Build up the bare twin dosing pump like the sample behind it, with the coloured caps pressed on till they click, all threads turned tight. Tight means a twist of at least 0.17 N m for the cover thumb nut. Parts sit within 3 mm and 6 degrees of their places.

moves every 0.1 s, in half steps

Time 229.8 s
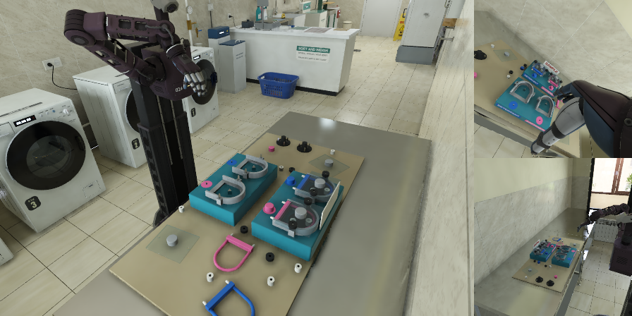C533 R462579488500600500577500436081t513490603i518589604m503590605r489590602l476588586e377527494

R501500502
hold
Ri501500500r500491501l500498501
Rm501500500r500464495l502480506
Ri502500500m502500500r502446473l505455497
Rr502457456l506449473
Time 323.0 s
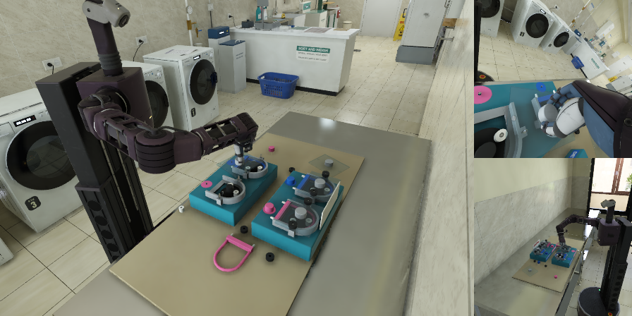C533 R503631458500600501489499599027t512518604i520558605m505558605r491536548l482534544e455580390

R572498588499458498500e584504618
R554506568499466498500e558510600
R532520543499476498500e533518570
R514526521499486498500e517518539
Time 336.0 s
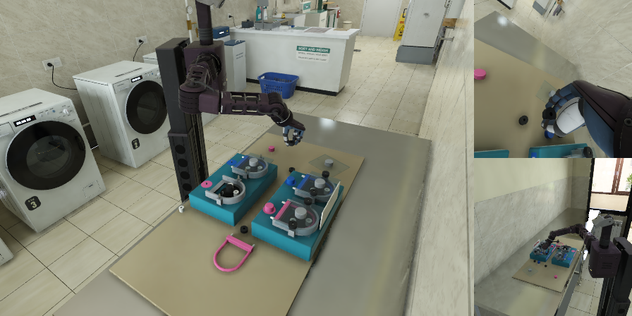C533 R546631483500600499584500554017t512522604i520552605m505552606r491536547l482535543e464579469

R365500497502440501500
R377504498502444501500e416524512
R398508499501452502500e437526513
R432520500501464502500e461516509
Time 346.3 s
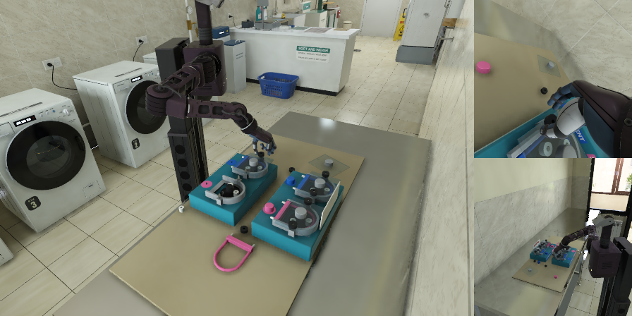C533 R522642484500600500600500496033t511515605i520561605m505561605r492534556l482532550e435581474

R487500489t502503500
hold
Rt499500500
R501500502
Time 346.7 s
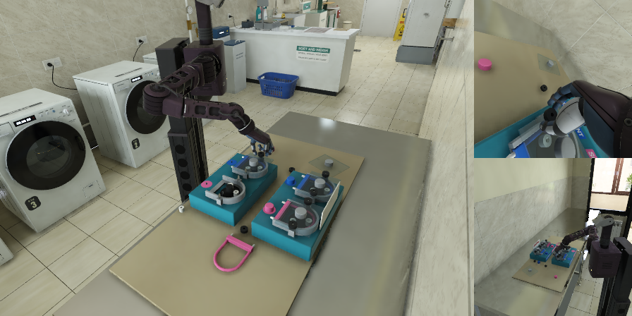C533 R520642482500600500600500496030t513518605i520561605m505561605r492534556l482532550e433581475

hold
hold
R503500510
R501500518
R490500525500498500500
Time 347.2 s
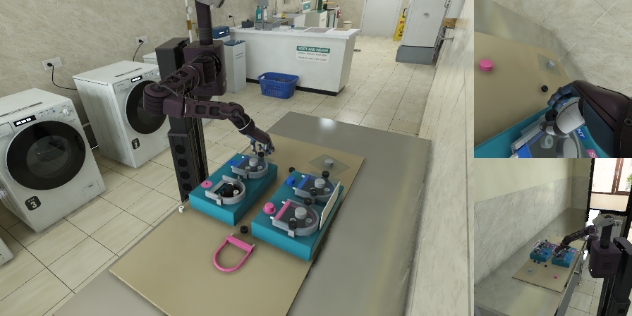C533 R520642484500600500600500496030t513518605i520561605m505561605r492534556l482532550e433581475

R480500518e478504510
R483500476e478504510
R495500437
R522500442
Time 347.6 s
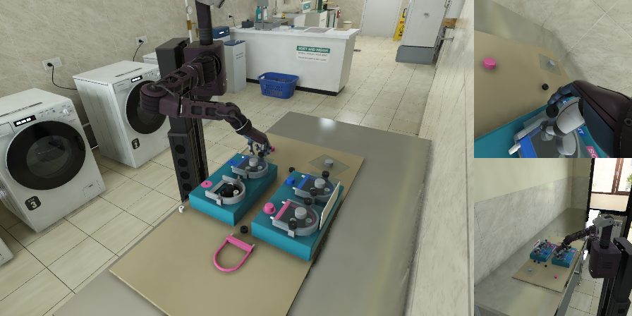C533 R518642481500600500600500497033t513518605i521563606m506564606r492534556l482532550e430581476

R540502479
R537500531
R515500564
R481498559
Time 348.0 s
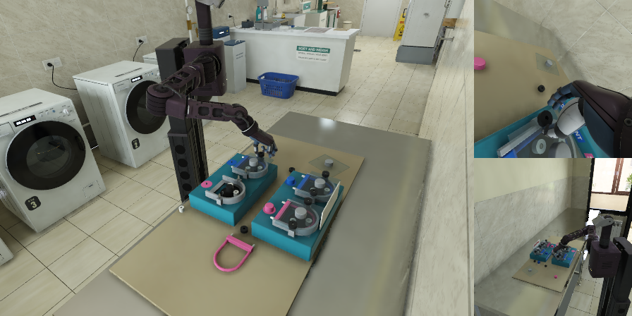C533 R523643482499600500600501496035t506513605i520561605m505561605r492534556l482532550e436581474

R461498531t507506500
R466500474e457500518
R486500433t501501500
R519502441
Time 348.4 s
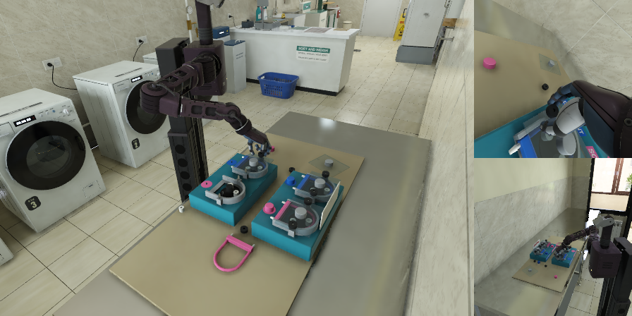C533 R518642481500600500600500497033t513518605i521564606m506564606r492534556l482532550e430581476

R540502481
R538500533
R515498564
R481498559
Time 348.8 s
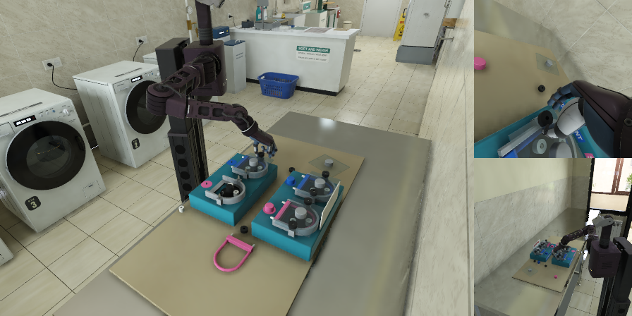C533 R523643482499600500600501496036t507513605i520561605m505561605r492534556l482532550e436581474

R461498531t507506500
R466500474e459498517
R488500433t500501500e481496507
R519502441
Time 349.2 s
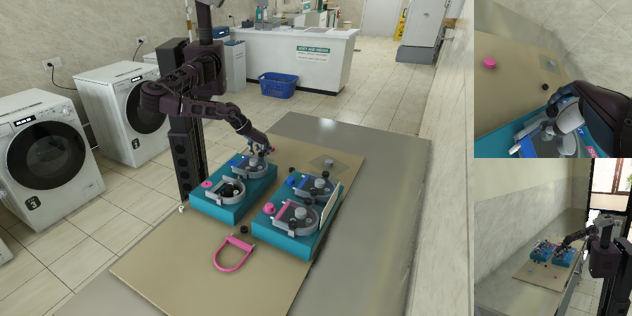C533 R518642481500600500600500497033t513518605i521563606m506564606r492534556l482532550e430580476

R540502481
R537500531
R515498564
R481498561
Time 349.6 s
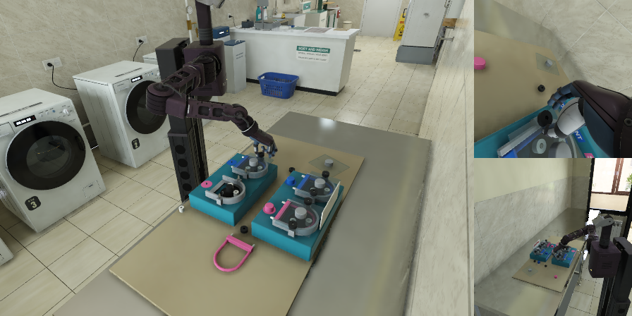C533 R523643482499600500600501496035t506513605i520561605m505561605r492534556l482532550e436580474

R461498531t508505500
R464500474t503503499e459496517
R488500433e481496507
R521502440
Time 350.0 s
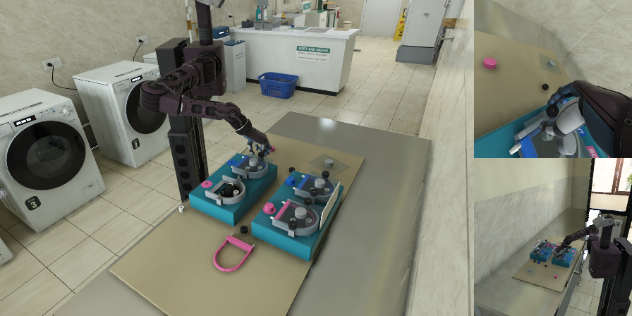C533 R518642481500600500600500497033t513518604i521563606m506564606r492534556l482532550e431579476

R542502478
R537500531
R517498562t499499500
R491498544
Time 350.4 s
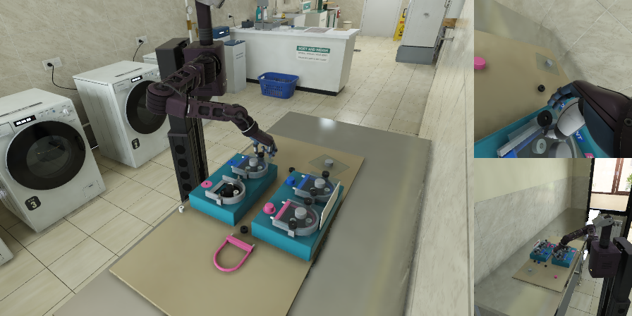C533 R523643482499600500600501496035t507513604i520561605m505561605r492534556l482532550e436580474

R480498510t507506501
R483500490
Rt501502500
hold
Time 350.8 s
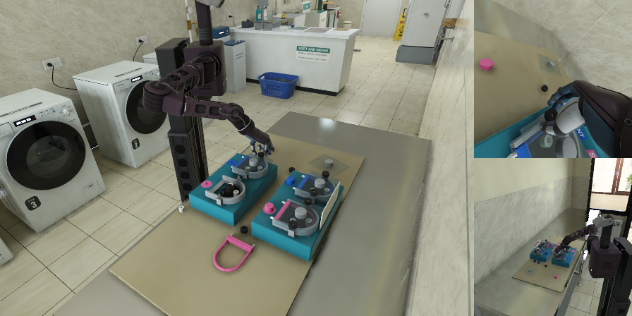C533 R520643483500600500600500496030t513518605i520561605m505561605r492534556l482532550e433579475

Rt499499500
hold
R501500502
hold
R500484500
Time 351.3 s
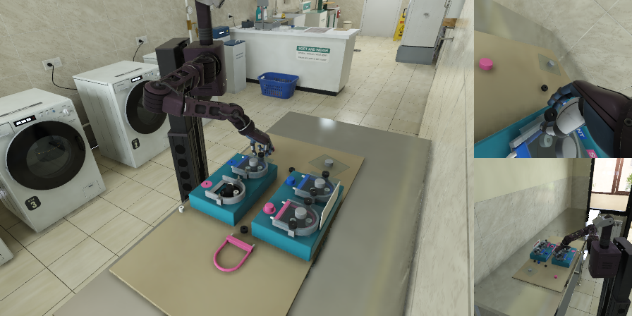C533 R520643483500600500600500496031t512517605i520561605m505561605r492534556l482532550e433579475

R498456501e485500506
R480438489500514500500e459502517
R447440467500540500500
R416462444500562500500
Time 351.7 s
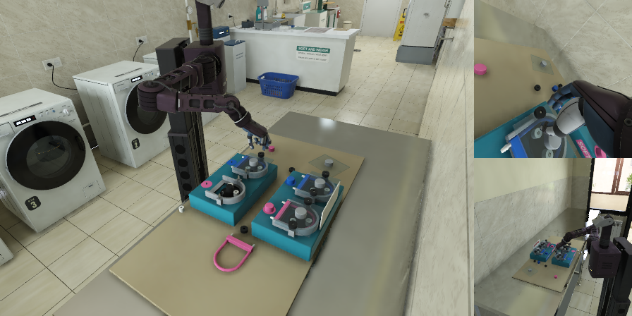C533 R515633479500600500599500484031t512517605i520561605m505561605r492534556l482532550e426579479

R401496432500572500500
R395520427500574500500
R395530425498576501500
R397532426498576501500e446532554
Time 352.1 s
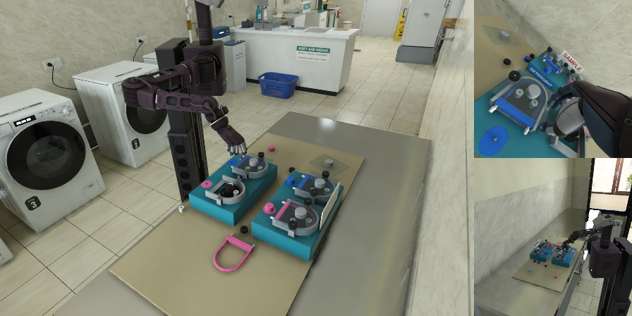C533 R494634465501600500578500438031t512517605i520561605m505561605r492534556l482532550e410579490

R397534426501576502500e459540546
R397534426501576502500e467538540
R397534426499576502500e481526528
R397534426498576501500e490506515
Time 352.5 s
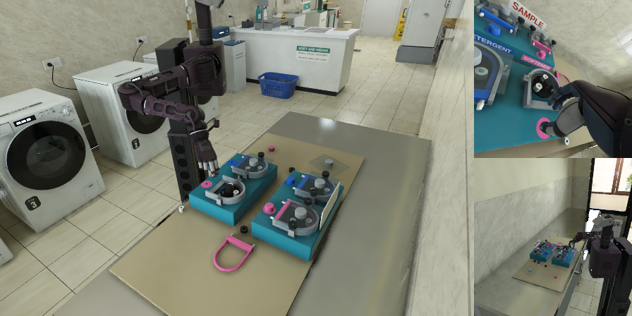C533 R473641450500600500536500407031t512517605i520561605m505561605r492534556l482532550e403586499

R397534424500576500500e499478498
R402534429501570502500e506484490
R417532439499562502500e514490482
R442534455499550502500e518494476
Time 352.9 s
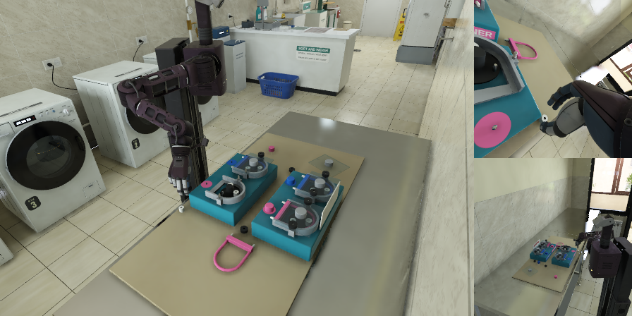C533 R452648436501600501487501401031t512517605i520561605m505561605r492534556l482532550e403584499

R466534474499534502500
R487532489499520502500
R497522497
R502512501500502500500
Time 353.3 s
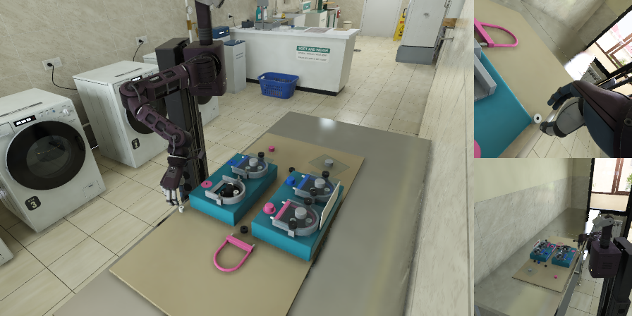C533 R447654432500600500470500405031t512517605i520561605m505561605r492534556l482532550e405585496

R502506501
hold
hold
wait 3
R505498503
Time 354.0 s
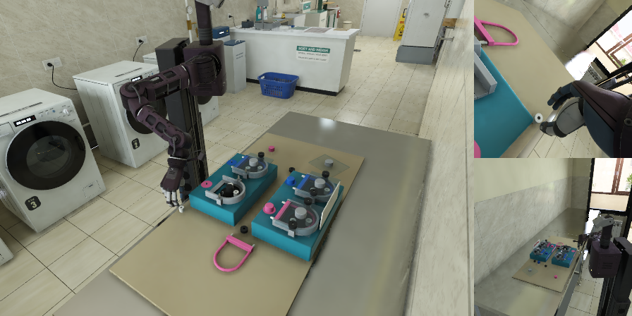C533 R447655432500600500470500405031t512517605i520561605m505561605r492534556l482532550e406586495

hold
hold
hold
R505528503
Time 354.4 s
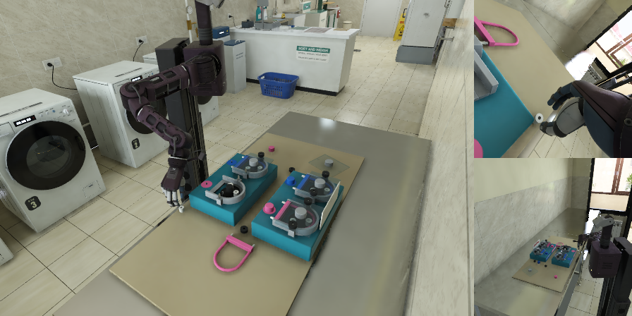C533 R448656432500600500470500404031t512517605i520561605m505561605r492534556l482532550e406586495

R507552502498500501500t500506500i500495500m500495500
R507548502
R505526503t500506500i500495500m500495500
Rt500505500i500495500m500495500
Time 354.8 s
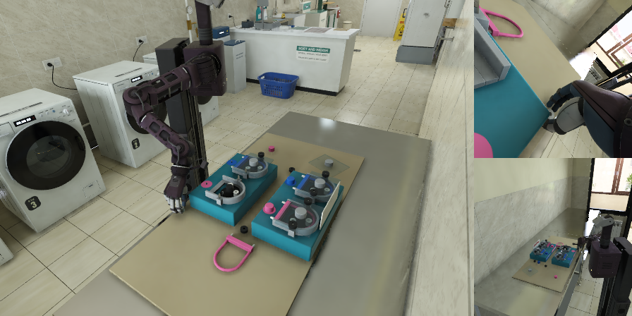C533 R448664432500600499470500404019t512523605i520555605m505555605r492534556l482532550e407590494

R501502502t500505500i500495500m500495500
Rt500505500i500495500m500495500
R502500501t500506500i500495500m500494500
Rt500500499i500495500m500500499
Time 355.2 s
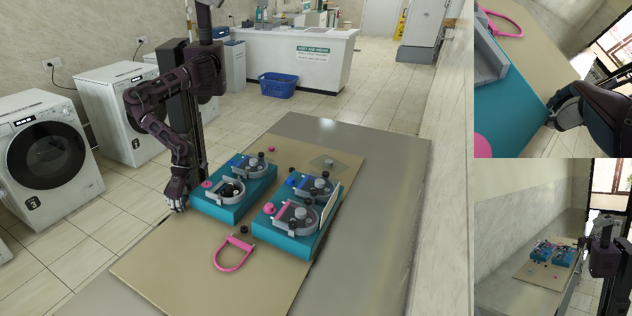C533 R448664432500600499470499405012t513526605i520550606m505551606r492534556l482532550e408590494

Rt500504499i500499500m500498499
Rt501509497i499498499m500496498r500500499l500501499
Rt501512497i499497498m500494498r500500497l500500498
Ri499496498l501500498
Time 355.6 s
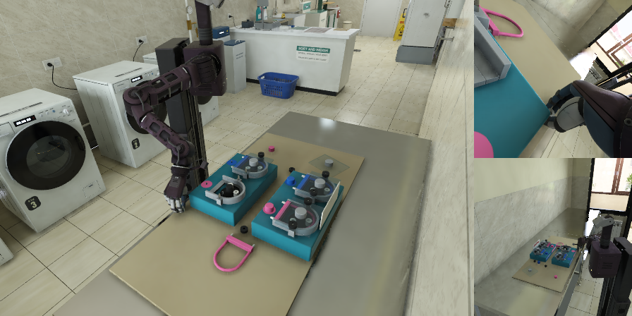C533 R448664432500600499470500404011t513528605i520550605m506551606r492534554l482533549e408590494

Rl501500498
Rr500500498l501500498
R505470503500498500500r500500498l500500498
R511418501500492500500
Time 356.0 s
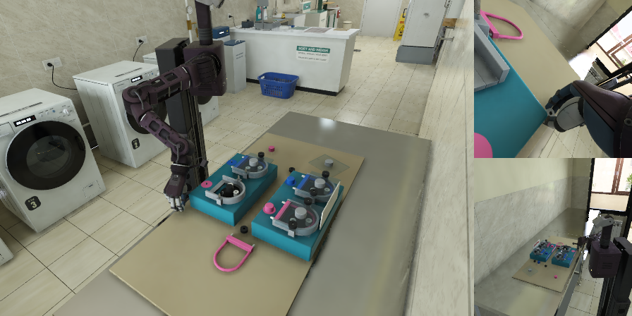C533 R449662432500600499471500404010t513528605i520550605m506551606r492533552l483533547e407589494

R534386503500472500500r500500498l500500498e486442508
R568388505500442500500e494442502
R599416504500422500500t501512496i499495498m499493497r500500498l500501498
R621446504500412500500t501513496i499494498r500501498
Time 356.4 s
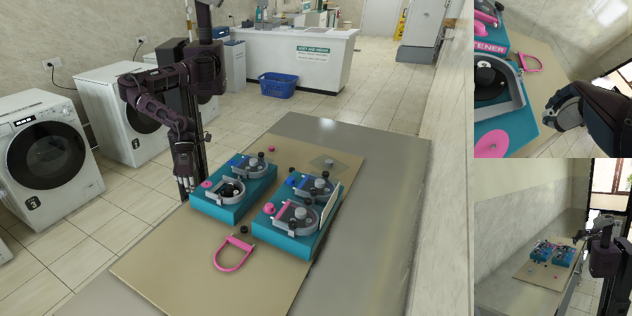C533 R463640432500600500512500401010t513528605i520550605m505551605r492533549l482533544e406577494

R623470504500418500500
R615482504500426500500m500493497l500501499e547486458
R588496505500442500500r500501499
R555512506499458498500
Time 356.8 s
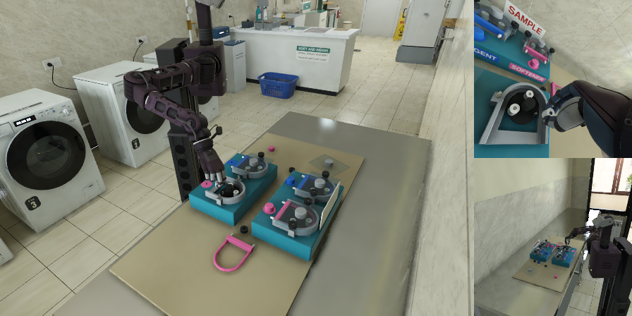C533 R484638433500600500556500417010t513528605i520550605m505551605r492535548l482534543e415573486

R528522503499476498500t501512496l500501499
R511520501r499501499
R502514501
R501506502
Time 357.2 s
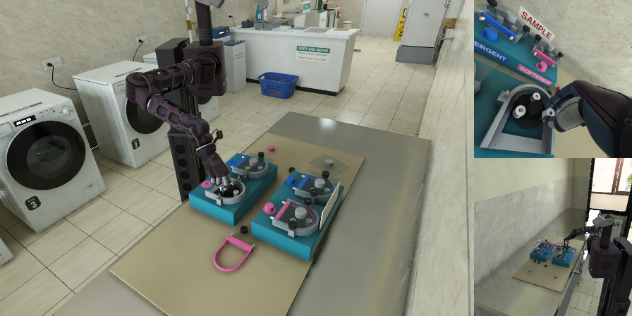C533 R485642433501600500562500422010t513528605i520550605m505551605r491536547l482535543e417574484

R501502504
hold
hold
hold
R501506504
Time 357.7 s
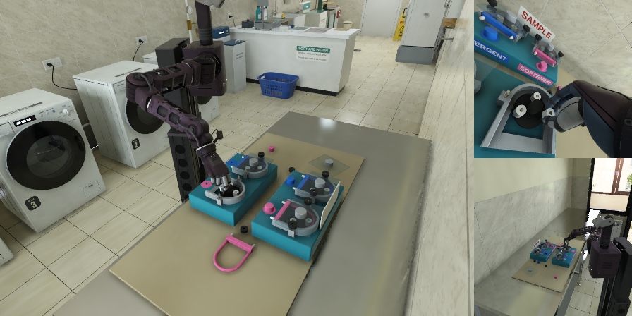C533 R485642433501600500562500421010t513528605i520550605m505551605r491536547l482535543e417574484

R499510504
R499510504
R501508504
R501510504
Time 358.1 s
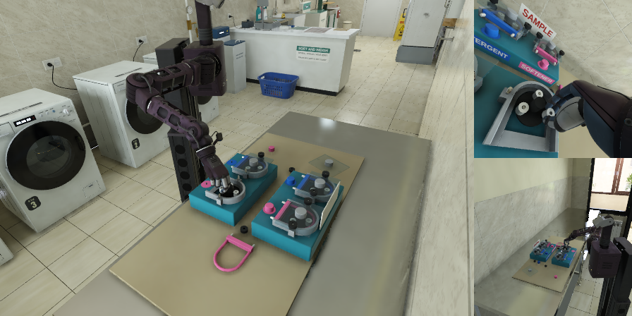C533 R485644433501600500562500421010t513528605i520550605m505551605r491536547l482535543e417575484

R502510501
R502506501
R502502501
hold
hold
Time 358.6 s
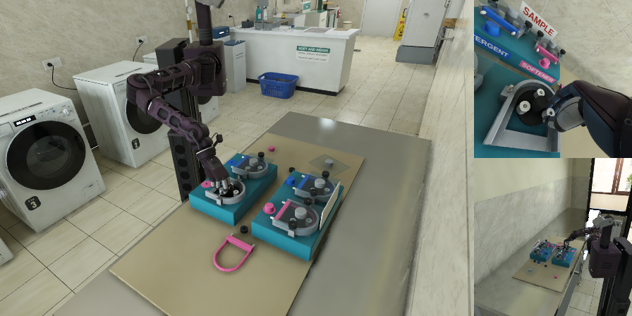C533 R485645433501600500562500421010t513528605i520550605m505551605r491536547l482535543e417575484

R502504501
R502510501t500509498i499496499m500495499
R503510503t500503499i500499499m500498499
R501508504t500499500i500501500m500501500
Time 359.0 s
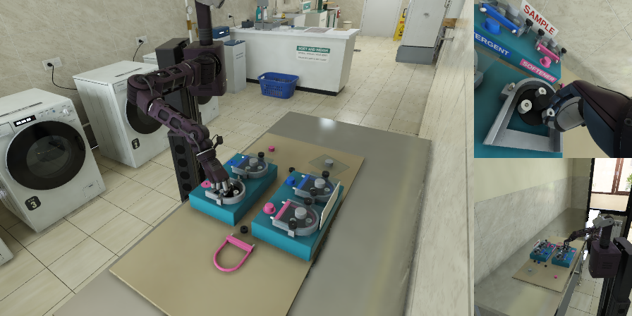C533 R485647433501600500562500421011t512527605i520550605m505552606r491536547l482535543e418576484

Rt500497500i500503500m500503500
Rt500495500i500505500m500505500
R502500501i500505500m500505499r500500503l500499503
Rm500502499r500499503
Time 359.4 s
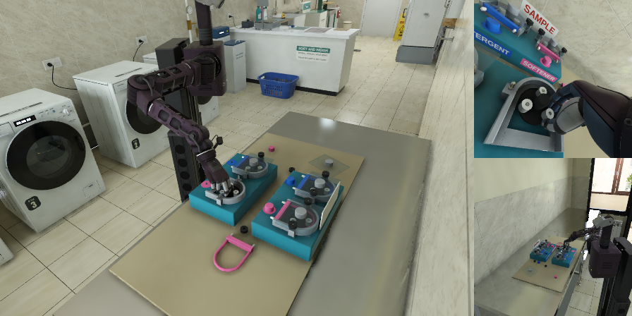C533 R485648433501600500562500421021t512522605i520555605m505557605r491535548l481535544e418576484

Rr500498506l501498505
Rr500500504l500499502
Rr500500503l500500501
R502484501r500500502l500500501
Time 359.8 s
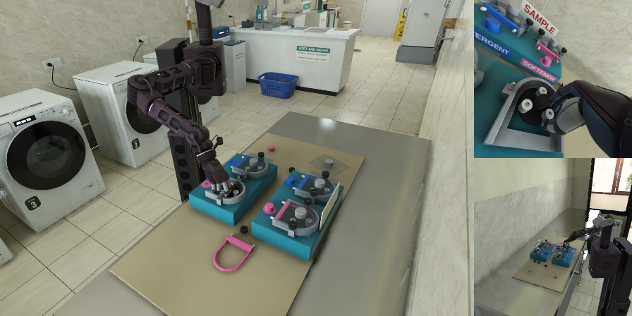C533 R485647433501600500562500421022t512522605i520556605m505556605r491534553l481534547e418576484

R503456497500504500500r500499502
R511440478501524498500t500497499i500504500m500503500r500500502
R521442447504554493500r500500501l501500501e528510480
R532458419505576488500t500497500l501500501
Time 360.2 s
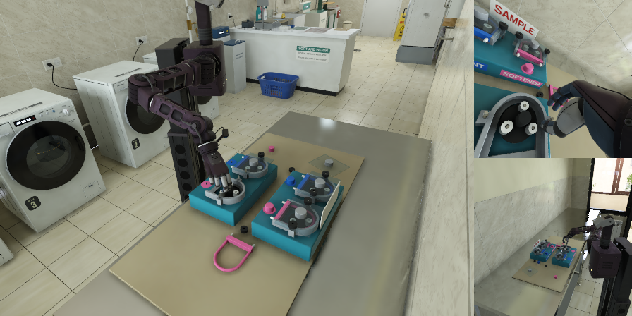C533 R488637426504600502541500409027t512520604i520560605m505559605r491534555l482533548e419575483

R538476405505584486500l500500501
R541486400503586487500l500500501
R541488398498588486500
R538492405496584486500
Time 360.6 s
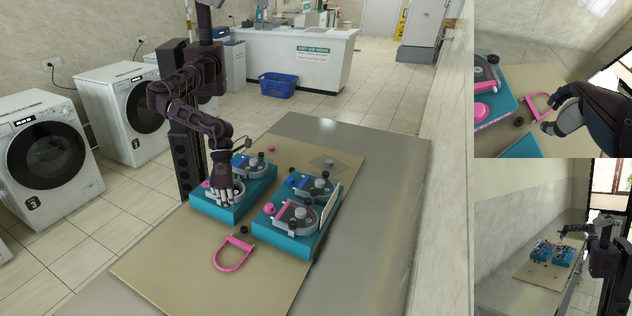C533 R495634405515599498483501402029t512518605i520560605m505559605r491534555l482533549e437578473

R534496418495572489500
R524506442494556493500
R513520465495540495500
R505526486495526497500
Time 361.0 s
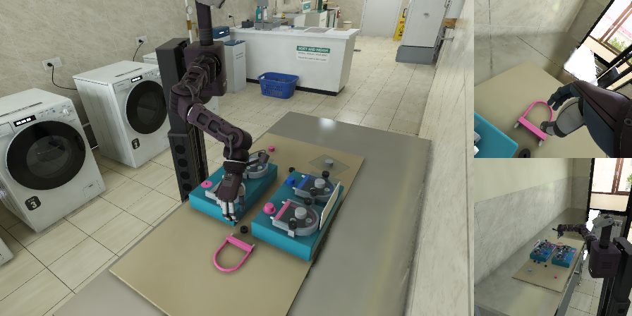C533 R500636394518598490449501414029t512518605i520560605m505559605r491534555l482533549e456580469

R501522498
R501514502
R499506502
hold
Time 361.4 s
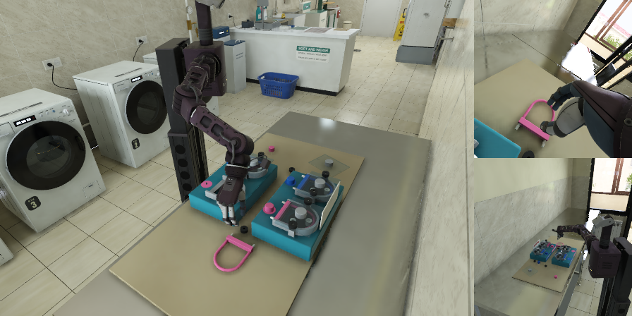C533 R500639394518598489447500415029t512518605i520560605m505559605r491534555l482533549e459581469

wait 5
R499498502
hold
hold
hold
R499522504
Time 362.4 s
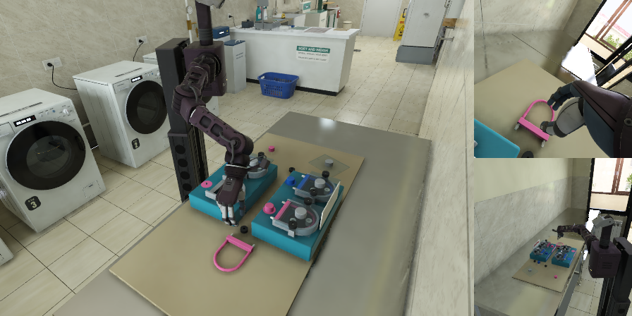C533 R499639394518598489447500415029t512518605i520560605m505559605r491534555l482533549e459581469

R499544502
R499556502
R499558502500502500500
R499556502
